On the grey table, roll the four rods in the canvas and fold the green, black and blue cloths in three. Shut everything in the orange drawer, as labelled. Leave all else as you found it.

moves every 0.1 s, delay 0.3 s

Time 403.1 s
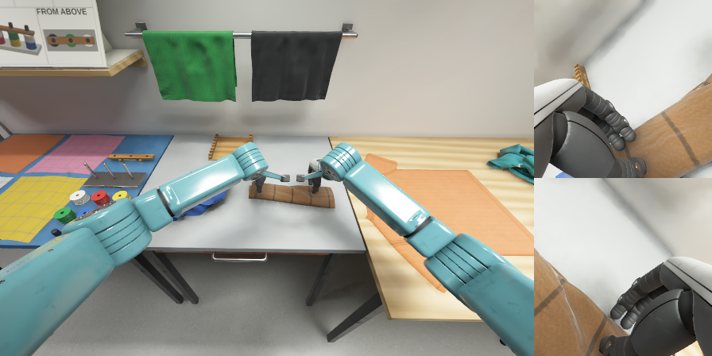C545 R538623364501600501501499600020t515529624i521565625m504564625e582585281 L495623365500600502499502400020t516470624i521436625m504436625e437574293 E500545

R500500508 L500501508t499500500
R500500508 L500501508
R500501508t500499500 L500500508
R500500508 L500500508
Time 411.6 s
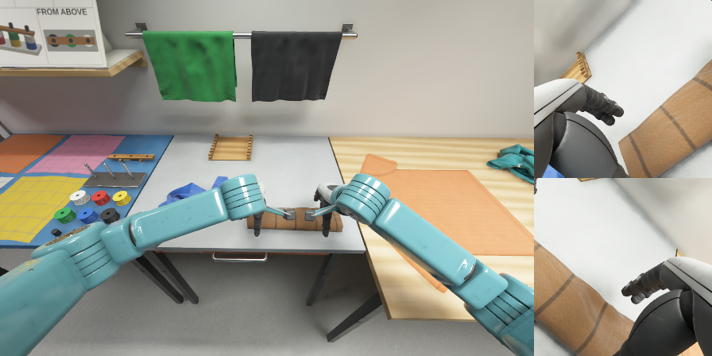C545 R538617332500600501501499600096t515490624i521603625m504604625e595591267 L494617332501600500499500400096t515511623i521395625m504395626e424582286 E500545

B451500500
B454500500
B465500500
B481500500
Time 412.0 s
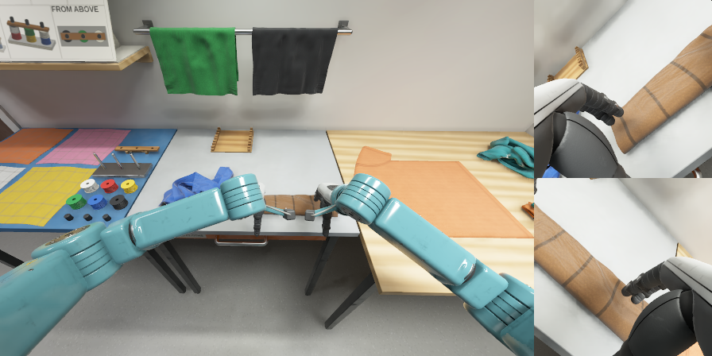C545 R538617332500600501501499600096t515490624i521603625m504604625e595591270 L494617333501600500499500400096t515511623i521395625m504395626e424582289 E500545

hold
hold
hold
hold
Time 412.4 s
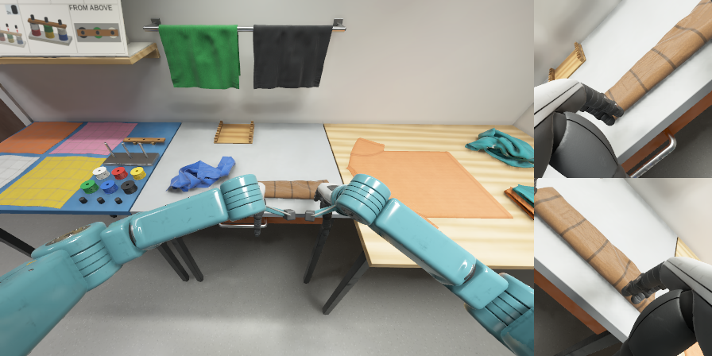C545 R538617332500600501501499600096t515490624i521603625m504604625e595591268 L494617333501600501499501400096t515511623i521395625m504395626e424582287 E500545

hold
hold
L497502496506500500500t500494501i500505501m500502500
L494503491512500500500t500488501i500511501m500508500
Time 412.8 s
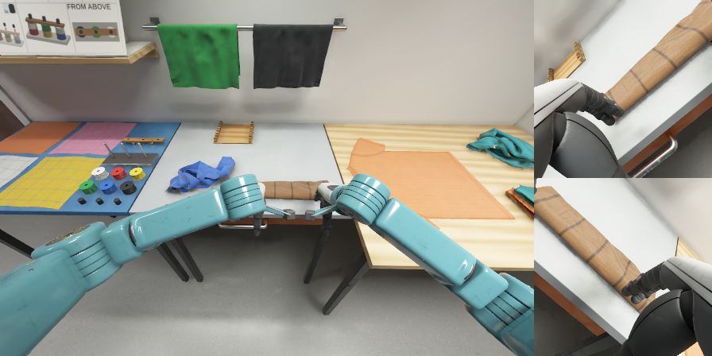C545 R538617332500600501501499600096t515490624i521603625m504604625e595591267 L494617333501600500499500400096t515511623i521395625m504395626e424582286 E500545

L493504488514500500500t500486501i500514501m500511500
L493505488514500500500t500488500i500511500m500511500
L494505489514500500500t500489500i500510500m500511500
L493506490514500500500t500489500i500510500m500512500
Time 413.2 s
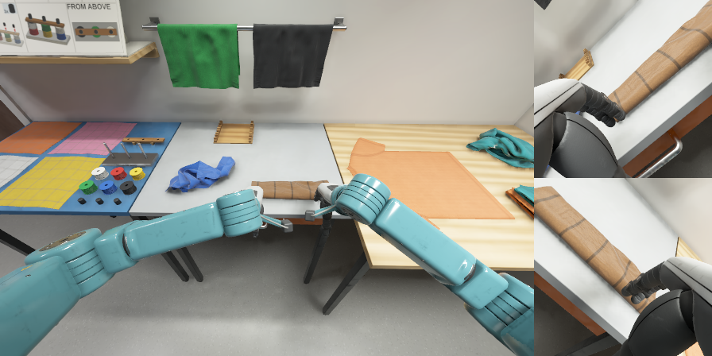C545 R538617332500600501501499600096t515490624i521603625m504604625e595591267 L492618331501599512499512401085t515502625i521404626m504400626e422584284 E500545

L493508491514500501500t500488500i500510500m500512500
L493510492515500501500t500490500i500511500m500512500e490507489
L494512493515500500500t500491500i500505500m500512500
L493514494514500500500t500498500i500506500m500506500
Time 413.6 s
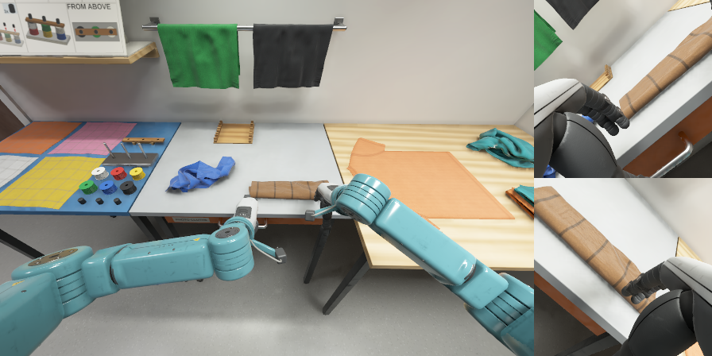C545 R538617332500600501501499600096t515490624i521603625m504604625e595591267 L489620327501595532499532405057t515488625i521418626m504415626e417588278 E500545

L493515495514500500500t500497500m500504500
L493516495514500500500t500499499i500504499m500501499
L493516495514500500500t501492499i500506499m500504499
L493516496514500500500t500499500i500501500m500501500
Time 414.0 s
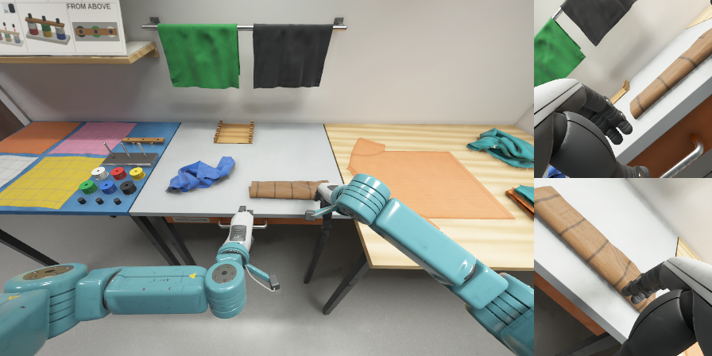C545 R538617332500600501501499600096t515490624i521603625m504604625e595591267 L486625325500585552499552415038t515480625i521426626m504427626e413591273 E500545

L493517496514500500500i500499500e501507491
L493517496514500500500e503507492
L494517498514500500500e506508492
L494518501514500500500e509508493
